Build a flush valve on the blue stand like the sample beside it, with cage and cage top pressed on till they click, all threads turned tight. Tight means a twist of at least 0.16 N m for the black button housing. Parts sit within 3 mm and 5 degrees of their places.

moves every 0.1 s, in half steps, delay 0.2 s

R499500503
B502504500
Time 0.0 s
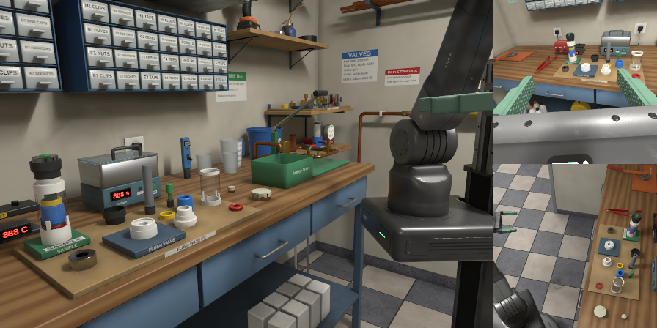C512 R562505366407507536536502593110e616435409

B507513500
B514526500
B520538500
B525547500
B527551500
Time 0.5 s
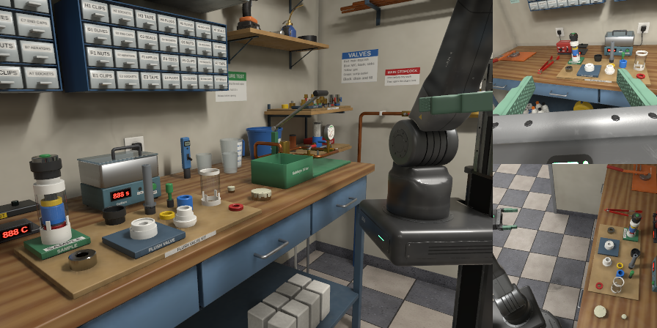C512 R557504357407507536536502593110e611436399

B527552500
R499498503 B525549500
B522543500
B518533500
B512521500
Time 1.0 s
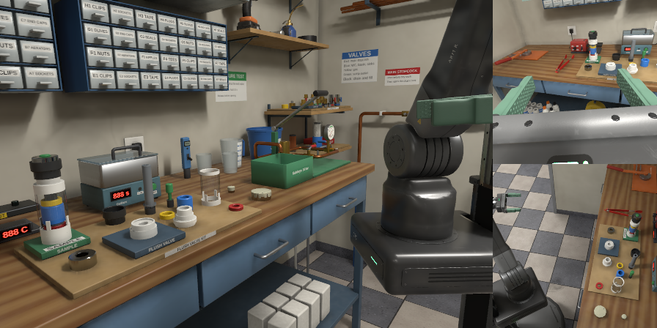C512 R542505329407507536536502593110e597435372

hold
hold
hold
hold
hold
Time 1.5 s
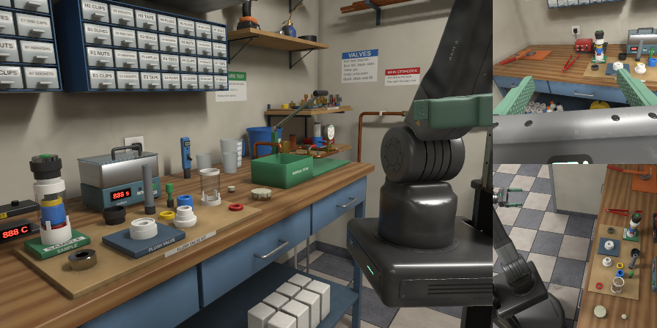C512 R539504325407507536536502593110e594435367

hold
hold
hold
R490500528504506491460
R481502558508512482460
R475502584513518473460
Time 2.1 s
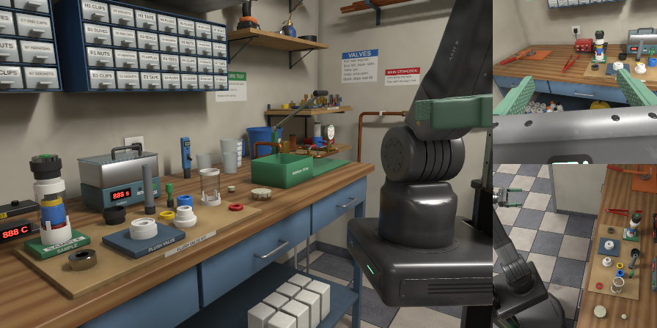C512 R539505325407508536537501593110e593435368

R471504598515522465500
R468506606513526457500
R471506606510528451474
R474504607507526451500
R473504605501524452500
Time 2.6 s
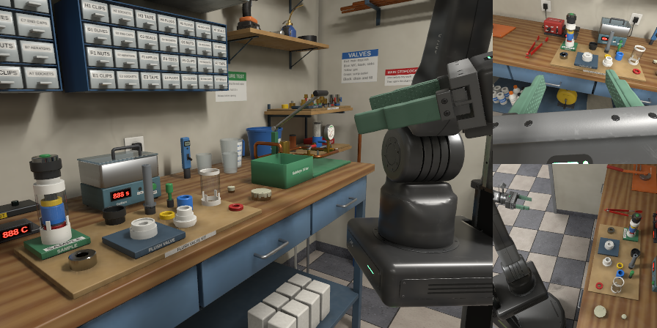C512 R532506349423530556550476583070e587427386

R473508605496522454500
R473510603492522456500
R473514601487520459500
R472518599482516462500
R473522598480516467500
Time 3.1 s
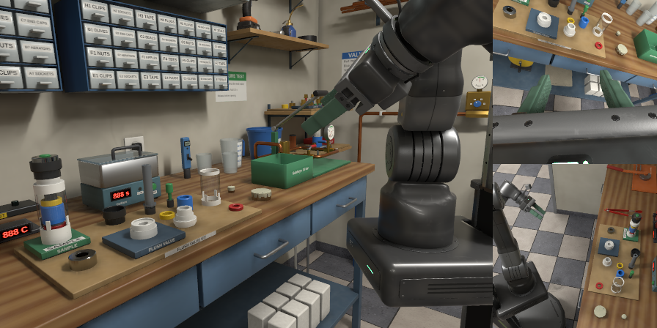C512 R524508377456559568551454573065e585423407

R473524594478514471500
R471528593475514475500
R471532593473512480500
R469536590473512487500
R468540588471512493500
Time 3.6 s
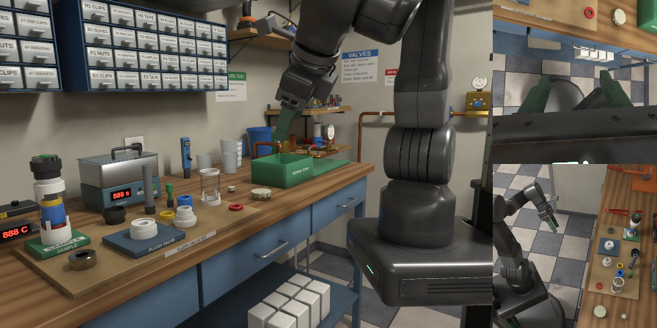C512 R517515404486581557548456576065e589422418

R468542588472510499500
R467544586474510503500
R465546587476510506500
R462548586479510511500
R464550585483510516500
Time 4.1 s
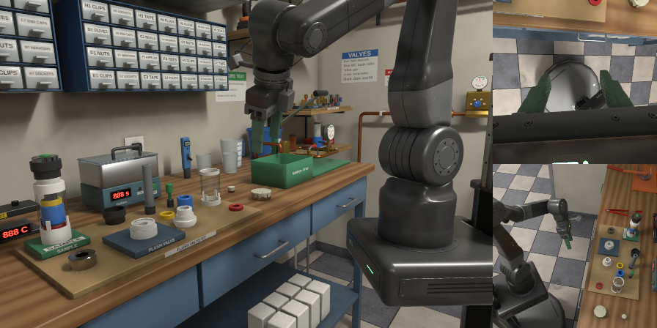C512 R508527427494594534555475580065e587422418

R464552585486510517500
R464554585490510519500
R464556585494510519500
R466558584499508514500
R466558584499506512500
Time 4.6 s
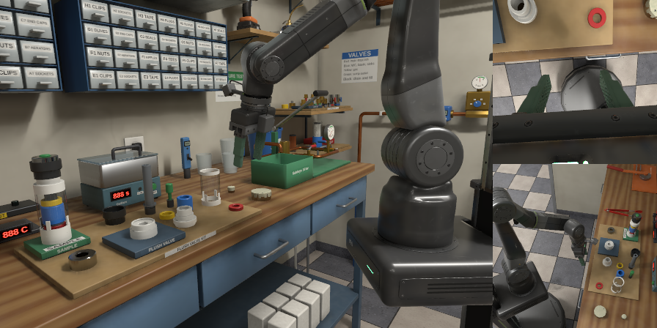C512 R498541450483596521564495576065e572424419

R468556583
R472554579
R478544564
R483532545
R492516523
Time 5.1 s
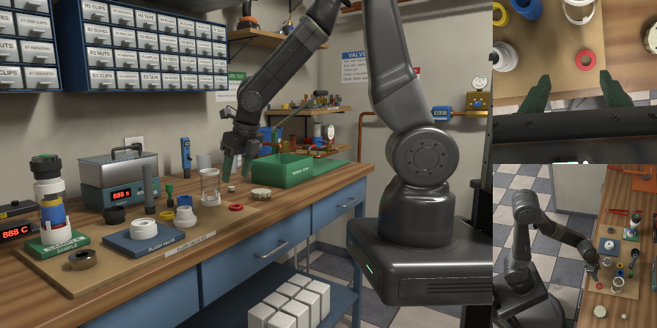C512 R490556472477595520567500574065e551430430

hold
hold
hold
hold
hold
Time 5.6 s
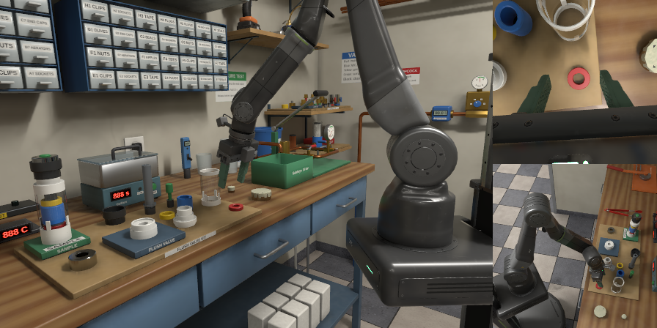C512 R488559476477595520567500574065e548431432

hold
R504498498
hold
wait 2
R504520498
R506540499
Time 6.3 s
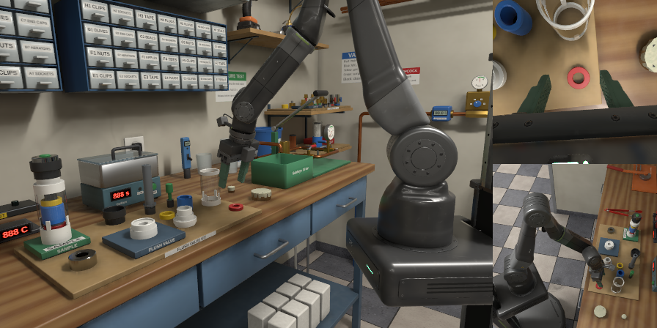C512 R489559476477595521567500574065e548431432

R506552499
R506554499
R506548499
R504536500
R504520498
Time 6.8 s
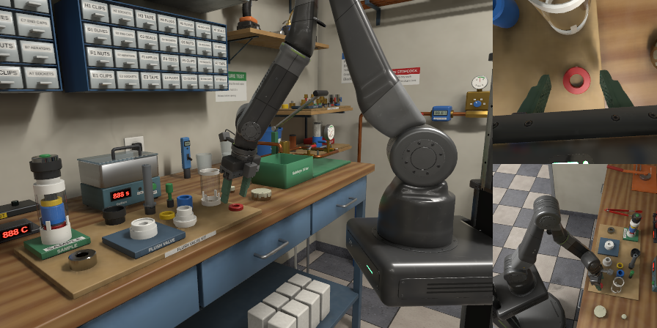C512 R490574476477595520567500574065e538437436

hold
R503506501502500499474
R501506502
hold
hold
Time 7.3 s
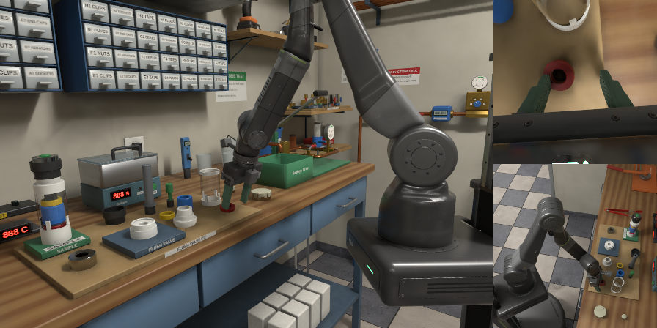C512 R490574476475595520567501574059e536438437

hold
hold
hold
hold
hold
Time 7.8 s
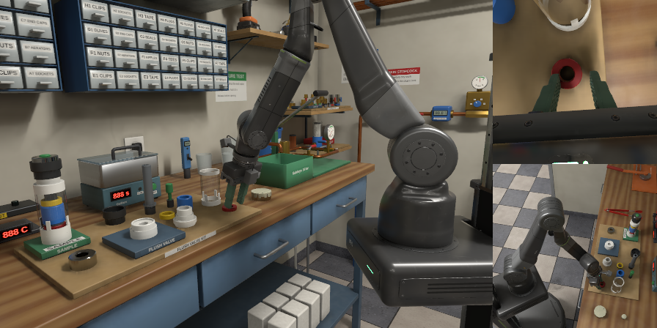C512 R490574476476595520567501574039e536438437

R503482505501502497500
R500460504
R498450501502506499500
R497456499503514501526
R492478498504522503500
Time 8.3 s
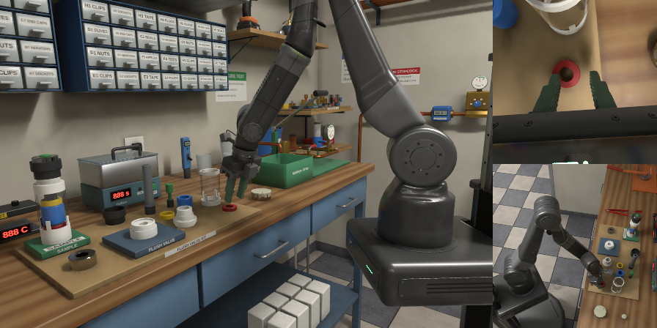C512 R490568476477595521569500573039e542434434

R487500498504526503500
R487512498504528503500
R488516499504530503500
R493514499504526503500
R495508498504518503500
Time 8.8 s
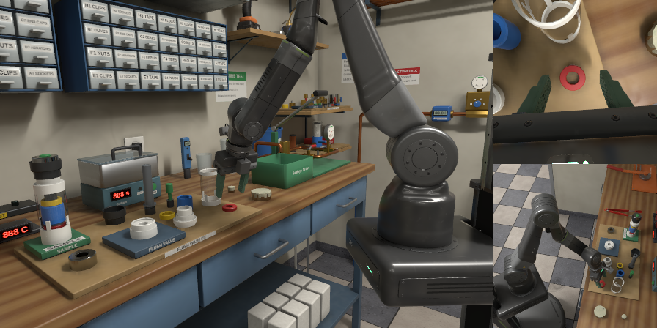C512 R487567476481594529584500554065e539435433

R497504499
R500500500
hold
hold
R504514498
R506528499
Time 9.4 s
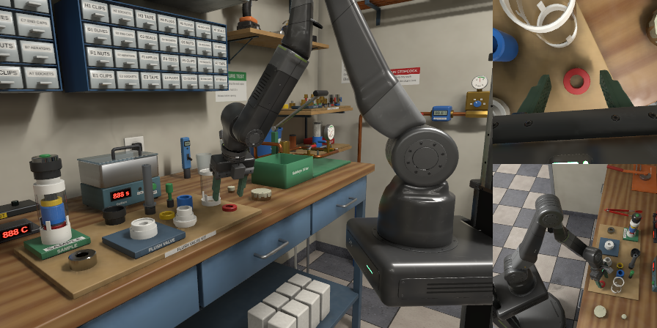C512 R486569476483593532588500547065e537437433

R504530500
R502522499
R502512499
R502504499
hold
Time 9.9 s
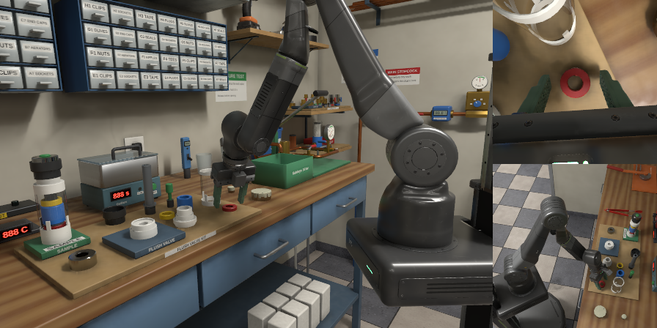C512 R486575476483593532588500547065e532440436

R502498499500502500474
hold
hold
hold
hold
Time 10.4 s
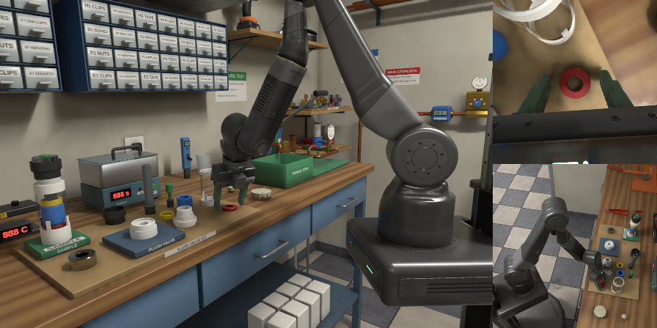C512 R486575476483593532589500546046e532440436

hold
hold
R502500499500500500496
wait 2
R501474497500498500500
R496450493500496500500
R482440475500490500500
R464442458500480500500
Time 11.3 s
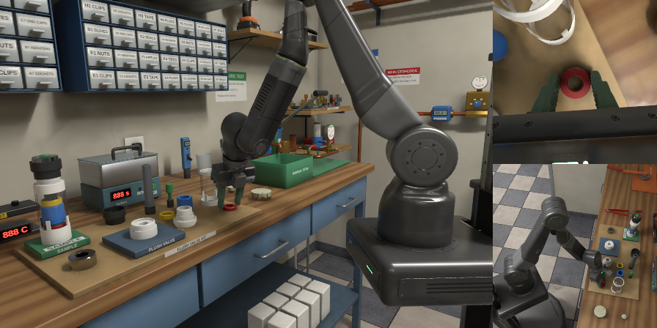C512 R486571476483593532588500547041e536437433

R448452442500472500500
R440462430500468500500
R434472424500464500500
R432482423498464501500
R432492423498464501500
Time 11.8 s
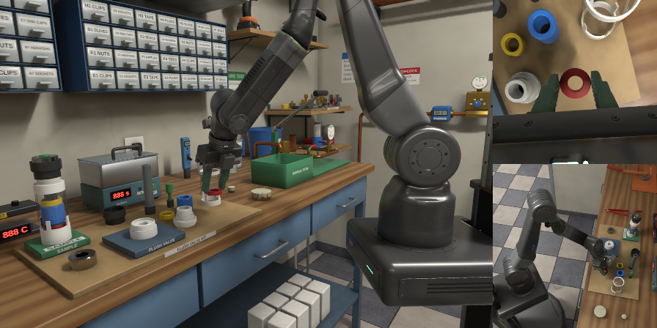C512 R473559462476593528575500566041e541433423

R432500423500464500500
R433508422500464500500
R433512422498464501500
R434514424498466501500
R439514428500468500500
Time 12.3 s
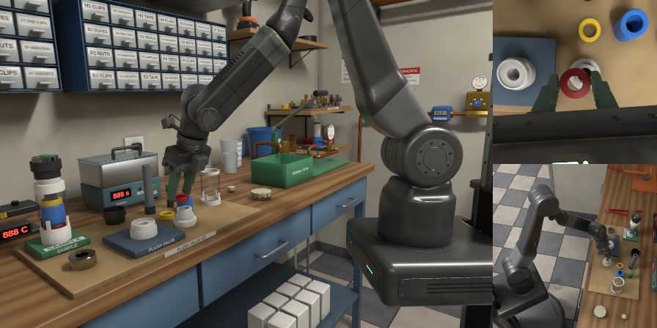C512 R454558440469593518548499588041e533438416

R453510441501474502500
R467506459499482503500
R484502479498490501500
hold
hold
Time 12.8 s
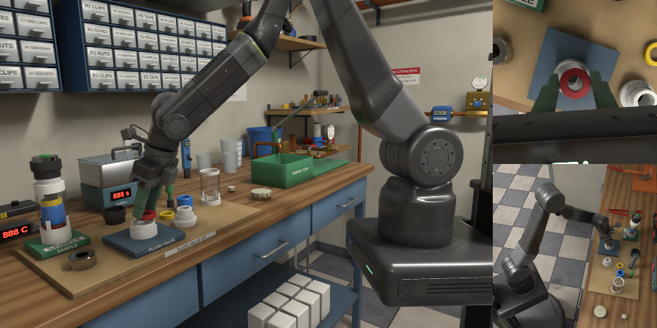C512 R440562425465593510526500597041e526442411

hold
R501498502
hold
R499504503
R499510503
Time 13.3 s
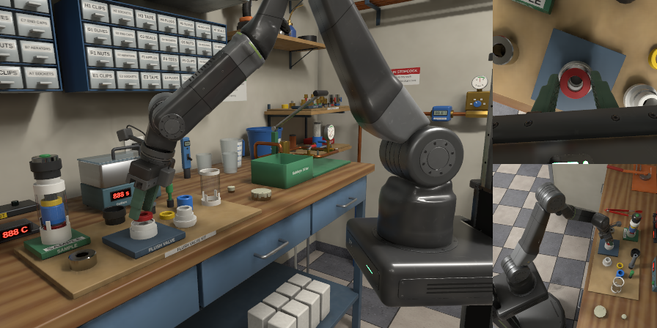C512 R440562425465593509525500597041e526442411

R499512503
R501512502500500500513
R503508501
hold
hold
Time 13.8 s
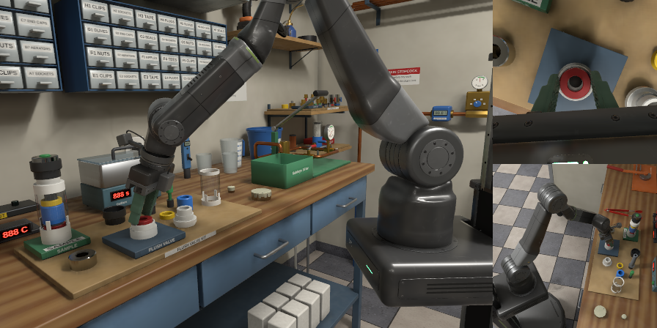C512 R440565425465593509525500597041e524444411

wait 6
R501498502
hold
R503498501
hold
hold
R501476502
R500450504
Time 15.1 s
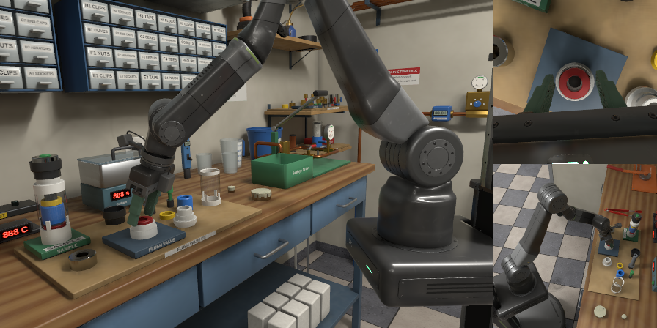C512 R440565425465593509525500597054e524444411

R501430518501504502500
R496422534501506502491
R491426555501510502500
R488434570502514504500
R486444580502516504500
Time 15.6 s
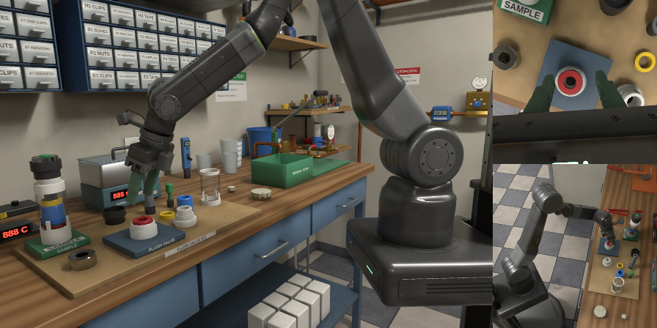C512 R438549431464593511528500596054e532438415

R486452585502516504500
R485466590502516504500
R484476593502516504500
R484490593502516504500
R487498586502514504500
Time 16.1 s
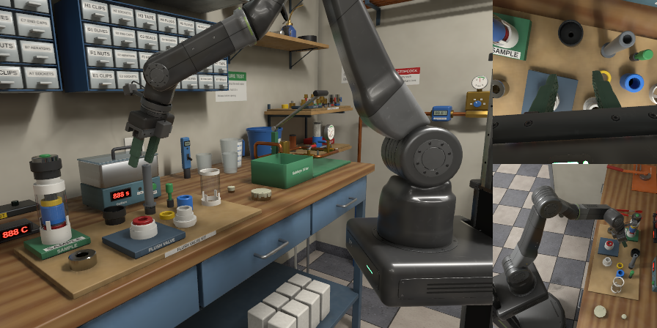C512 R434536456464591518544500590045e533438423

R489502567502510504500
R493502547502508504500
R497502524
hold
hold
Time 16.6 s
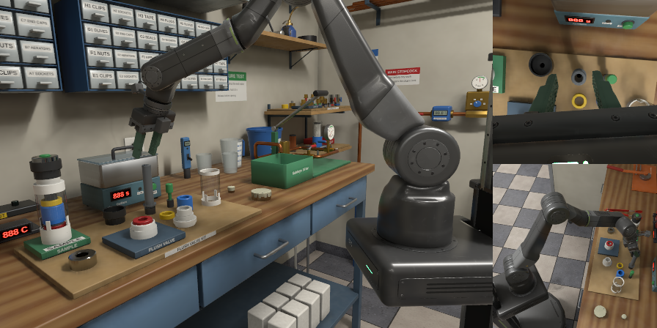C512 R431537472463590522552500586045e528441429

hold
hold
hold
R503498496
hold
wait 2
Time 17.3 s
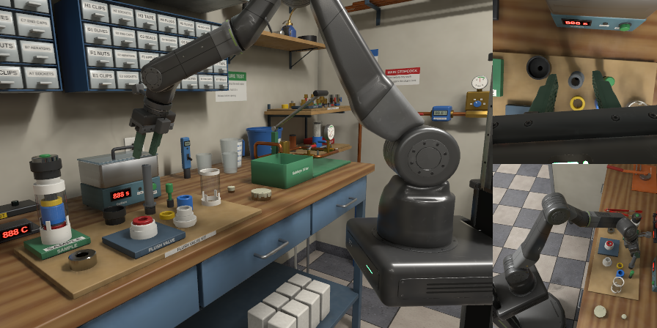C512 R431537472463590522552500586045e528441429

R504516498
R505534497
R505542497
R504542498
R502538499
R503530501
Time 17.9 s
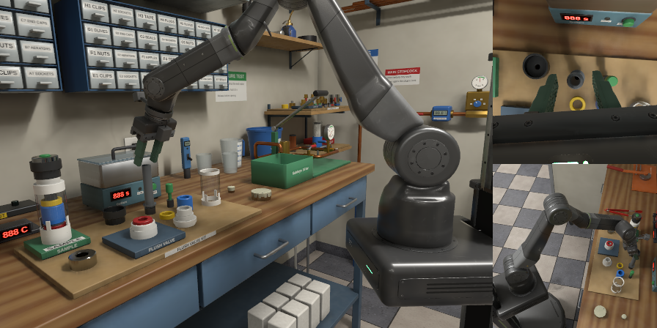C512 R431545472463590522552500586045e525444430

R504516500
hold
hold
R502498499500500500473
hold
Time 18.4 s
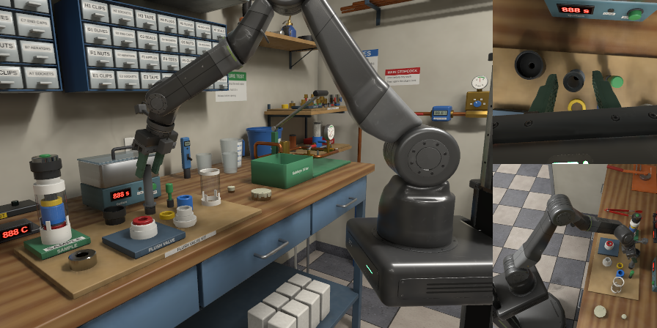C512 R431550472463590522552500586045e524445430

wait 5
R502498499500500500494
hold
hold
R502474499
R503450496
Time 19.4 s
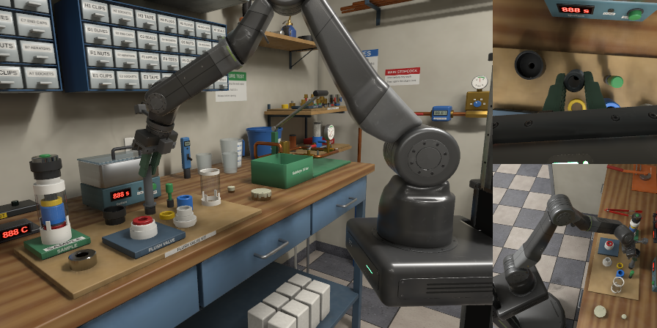C512 R431550472463590522552500586023e523445430

R506440486501498502500
R507442471501494502500
R511444449500490500500
R516444428500488500500
R520448414500486500500
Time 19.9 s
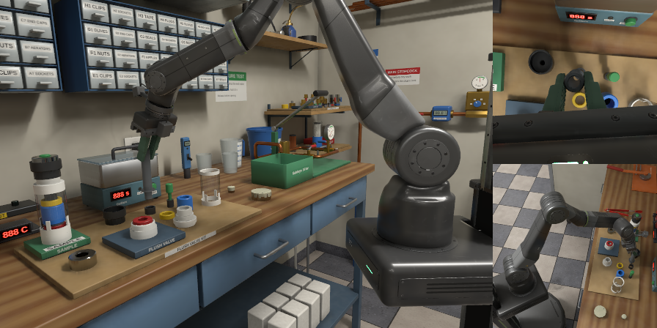C512 R432535466462590521548500588023e531439426

R520456410500484500500
R521470407499482498500
R520484405499482498500
R520502405500484500500
R521512412500486500500
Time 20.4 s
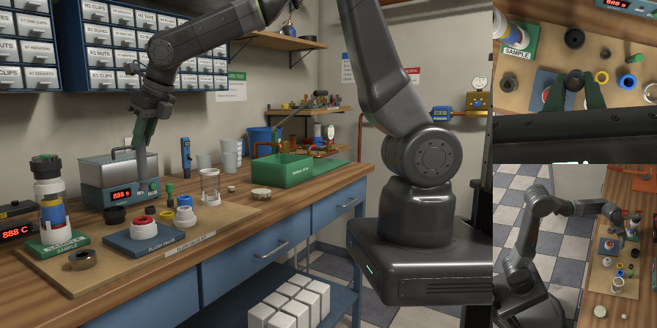C512 R437526441460590515534500594023e543433417

R517514430498488501500
R513510452498492501500
R507506476
hold
hold
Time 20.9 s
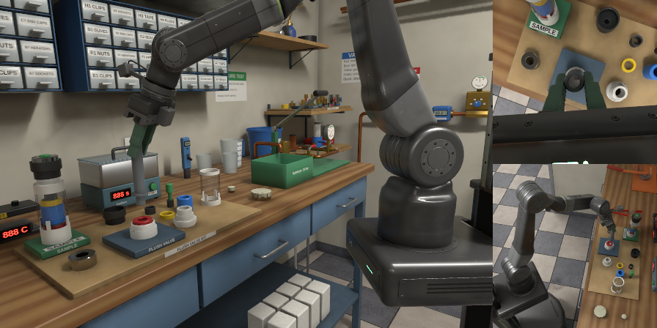C512 R441529424458590511526500597023e546431412

hold
hold
hold
R504498503
hold
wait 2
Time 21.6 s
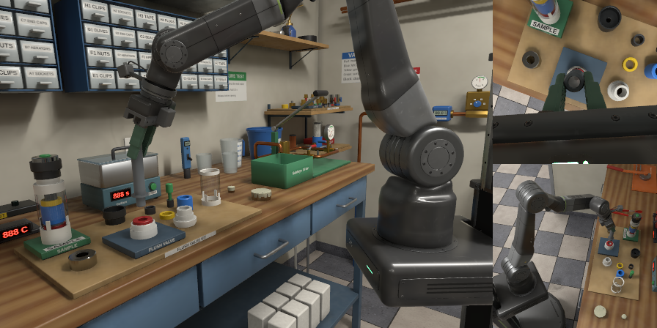C512 R441529425458590511526500597023e546431413

R503514501
R502530499
R500534500
R503528501
R503522501
R503518501
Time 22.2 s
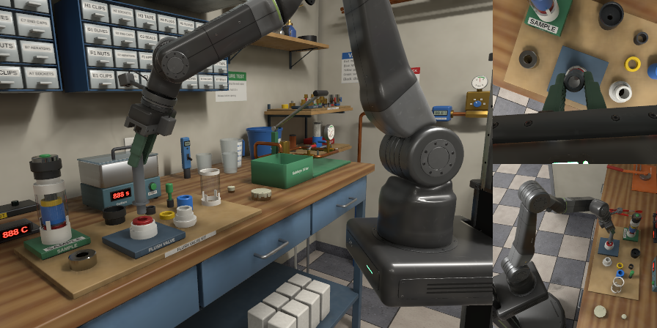C512 R441535425458590511526500597023e542433412

R502516499
R502518499
R503518501
R503516501500498500513
R503508501
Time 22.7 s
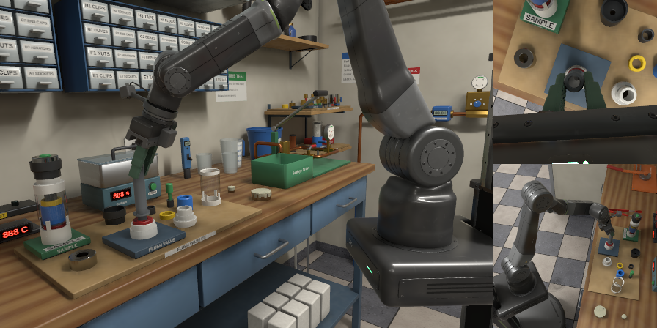C512 R441541425458590511526500597023e539434412

hold
hold
hold
hold
hold
hold
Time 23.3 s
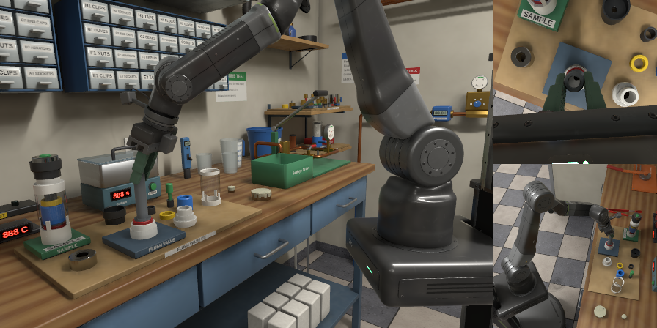C512 R441543425458590511525500597026e539435412

hold
hold
R520482496
R539466493
R553460501500504500500
R553466515500506500500
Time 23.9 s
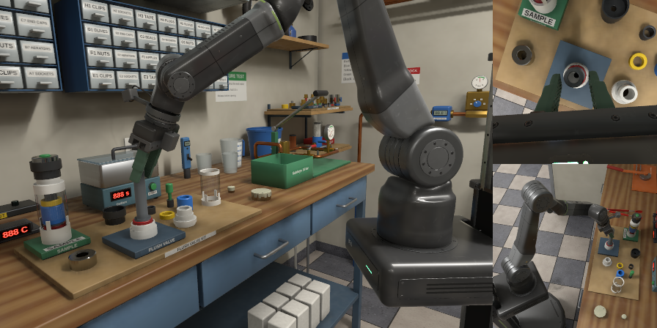C512 R445539424458590511525500597036e544432412

R542486536500508500500
R527510558499512498530
R512532577499516498500
R503544587499518498500
R501550590499518498500
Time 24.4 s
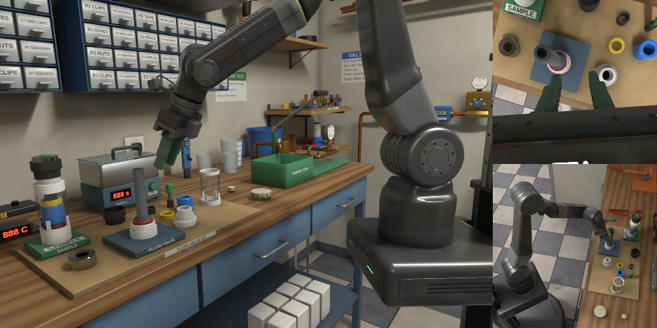C512 R454538436460591514534500594036e550430416

R501550590500516500500
R501550590502516499500
R501548590501518497500
R500548589499518498500
R502546583500516500500
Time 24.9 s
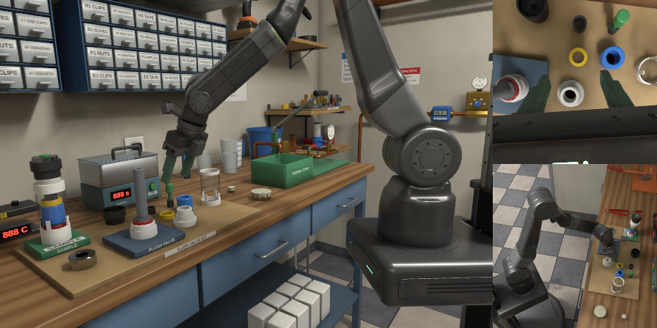C512 R453552461465591520549500587066e537436425

R502534567502512499500
R504522546502508499500
R502510521501506502500
hold
R502498499
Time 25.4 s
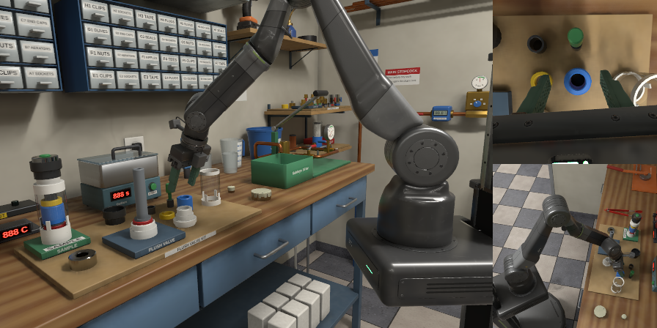C512 R453561477467592523558500581066e529441433

hold
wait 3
R501498497
hold
hold
hold
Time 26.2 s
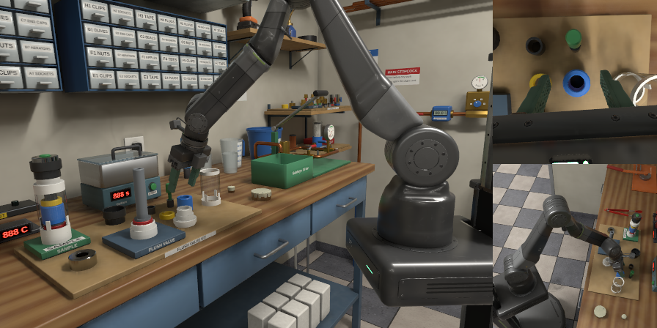C512 R453561477467591524558500581066e529441433

R505516497
R510534497
R508538498
R505530497
R504516498
hold
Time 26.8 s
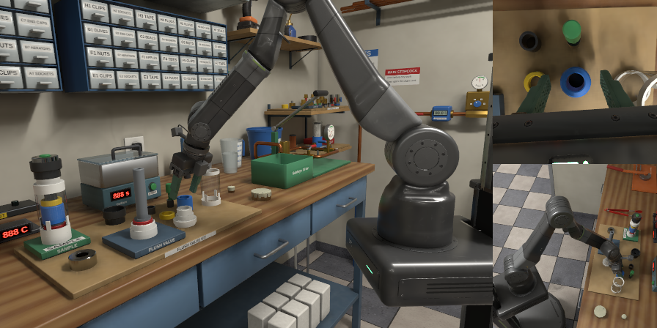C512 R454568476467591524558500581066e525444434

hold
R502498499500500500473
hold
hold
hold
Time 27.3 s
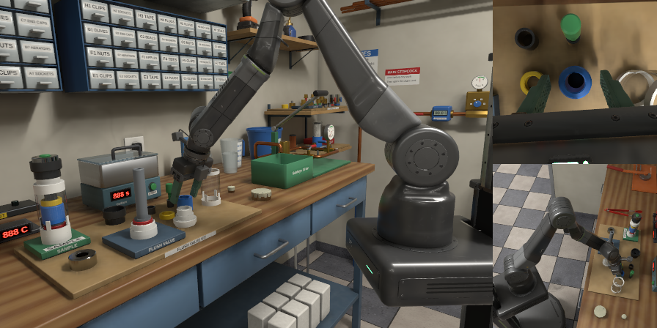C512 R454569476467591524558500581045e525445434

hold
hold
R502498499500500500495
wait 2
R501474497
R501448493500498500500
R497426477500494500500
R491418457500490500500
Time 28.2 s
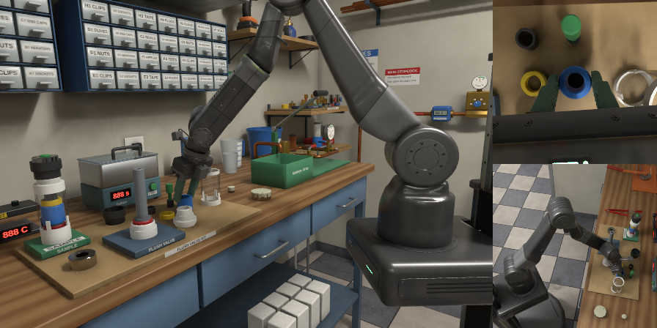C512 R454564476467591523558500582043e528442433

R486418440500488500500
R482424433500486500500
R480426429500486500500
R482426428500484500500
R484426427500484500500
